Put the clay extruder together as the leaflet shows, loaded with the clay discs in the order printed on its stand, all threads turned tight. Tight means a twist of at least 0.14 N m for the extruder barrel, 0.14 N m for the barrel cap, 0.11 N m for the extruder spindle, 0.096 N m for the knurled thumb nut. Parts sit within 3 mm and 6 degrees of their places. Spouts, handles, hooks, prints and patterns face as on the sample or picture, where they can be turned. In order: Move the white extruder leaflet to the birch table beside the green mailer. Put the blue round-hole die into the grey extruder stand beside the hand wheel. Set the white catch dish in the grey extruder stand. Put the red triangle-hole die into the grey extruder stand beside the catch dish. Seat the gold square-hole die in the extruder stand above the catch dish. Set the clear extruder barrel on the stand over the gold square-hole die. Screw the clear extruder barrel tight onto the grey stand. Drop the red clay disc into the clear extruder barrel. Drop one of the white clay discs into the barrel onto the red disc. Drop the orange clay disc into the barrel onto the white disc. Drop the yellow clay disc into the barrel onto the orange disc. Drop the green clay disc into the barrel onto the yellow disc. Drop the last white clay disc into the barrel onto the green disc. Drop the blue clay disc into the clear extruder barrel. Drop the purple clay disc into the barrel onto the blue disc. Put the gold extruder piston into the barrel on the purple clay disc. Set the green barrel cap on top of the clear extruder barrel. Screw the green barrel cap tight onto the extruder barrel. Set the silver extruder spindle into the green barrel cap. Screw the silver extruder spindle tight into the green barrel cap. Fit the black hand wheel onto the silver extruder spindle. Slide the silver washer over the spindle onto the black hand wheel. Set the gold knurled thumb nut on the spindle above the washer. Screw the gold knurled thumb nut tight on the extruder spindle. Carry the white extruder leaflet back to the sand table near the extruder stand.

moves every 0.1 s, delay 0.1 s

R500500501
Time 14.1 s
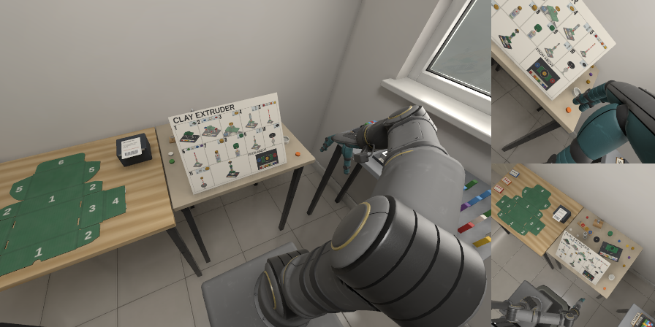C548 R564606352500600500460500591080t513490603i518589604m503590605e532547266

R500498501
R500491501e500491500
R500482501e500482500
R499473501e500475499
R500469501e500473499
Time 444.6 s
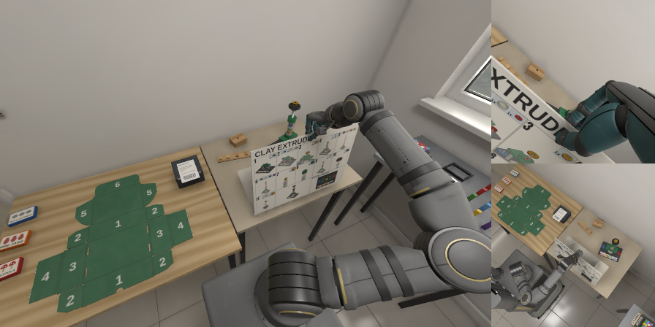C548 R551607378496600507467492594000t513529604i517540605m503542605e582584278

R497515507
R495514511
R493512515499500499500
R491509518497500498500e497499522
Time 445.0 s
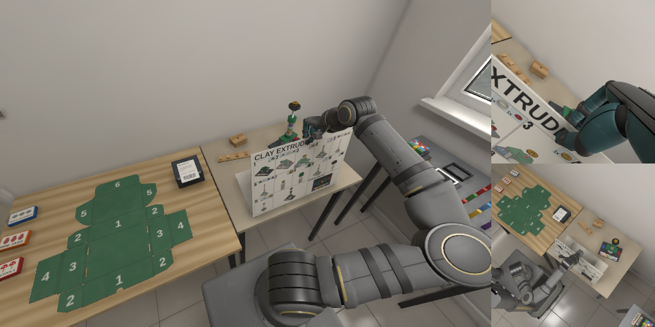C548 R550612380497600507466493594000t513529604i517540605m503542605e582585280

R490508522495500497500e493496529
R488508526493500496500
R486508529492500496500
R485509531491500495500t501508497m501497498
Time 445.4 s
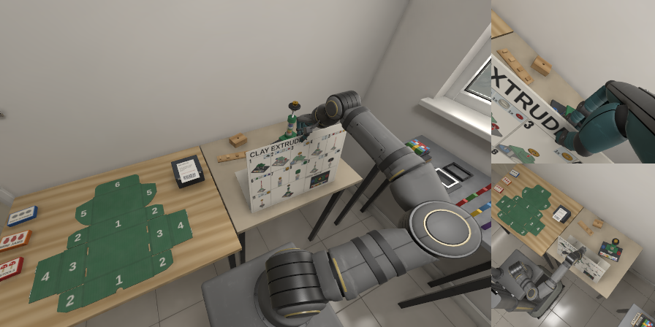C548 R546615388500600500466500594000t513529604i517540605m503542605e580583289

R485512530492500495500
R486513528492500495500
R488512523493500496500
R491511519494500497500
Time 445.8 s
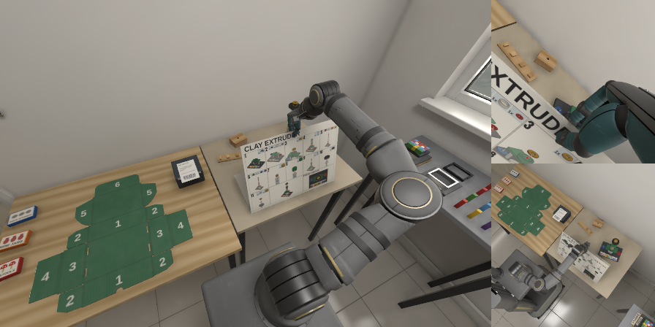C548 R542619397505599490466511593000t513529604i517540605m504541604e574581303

R494509514496500498500
R496507510497500498500
R498505505
R499503502
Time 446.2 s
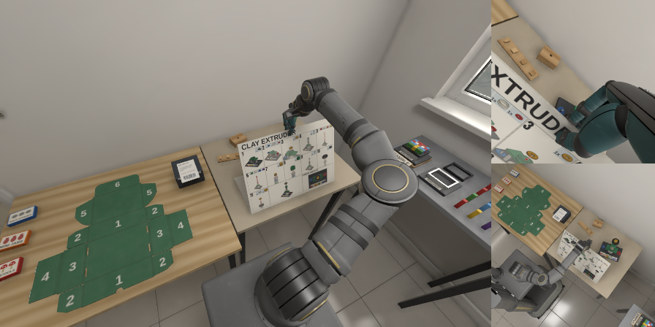C548 R540621402508599485466517593000t513529604i517540605m504541604e569582311

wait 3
Rt500504499i500497499m500499500
Rt500501500i500499500m500499500
R500500500500499500500t500499500i500501500m500501500
R500499501t500498500i500501500m500502500
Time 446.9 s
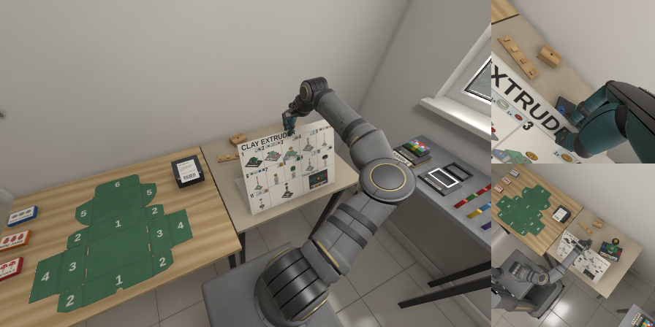C548 R540622402509598484467518593001t513528604i517541605m504542605e568582311

R498494503t500498500i500503500m500503500
R497488504t500498500i500504500m500503500
R496477498t500492500i500515500m500512500
R496470488t500486500i500526498m500517500
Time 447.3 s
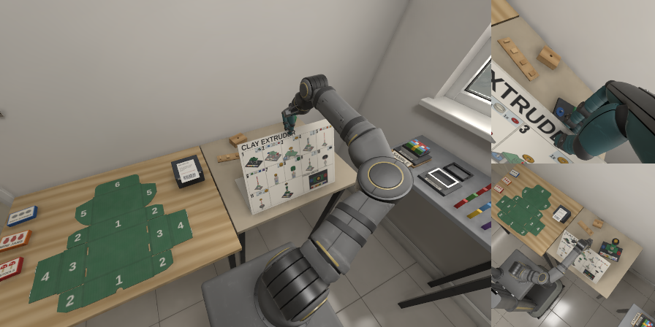C548 R539620403509598484466518592006t513525604i517542605m504545604e567582312

R497464475t500483500i500530495m500520501e504485483
R498464467500501500500t500484500i500524497m500516501
R498471468t500491500i500510501m500512500
R499481475t500497500i500501503
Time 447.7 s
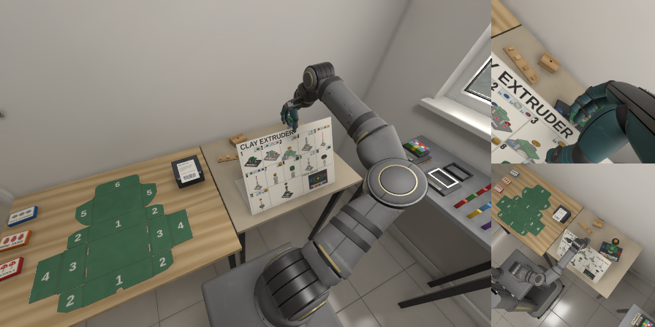C548 R538608395509598485466517593052t513506604i517574603m504567605e568577308

R499490486t500501500
Rt500502500
hold
hold
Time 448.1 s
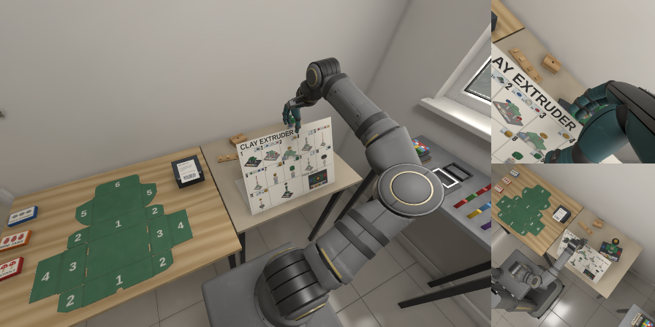C548 R538605390508598485467517593054t513506604i517573605m504572605e569575302

hold
hold
hold
hold
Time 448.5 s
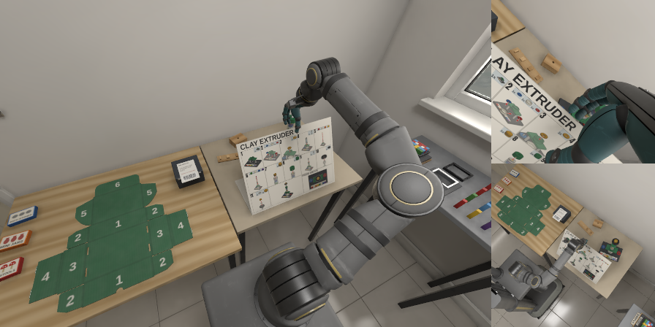C548 R538605390509598485467517593053t513506604i517573605m504572605e569575302

hold
hold
hold
hold
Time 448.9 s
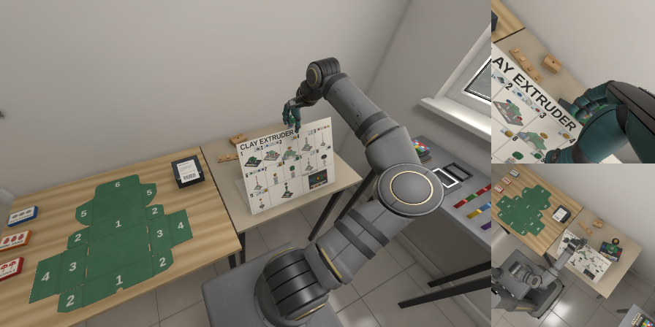C548 R538605390508598485467517593053t513506604i517573605m504572605e569575302

done
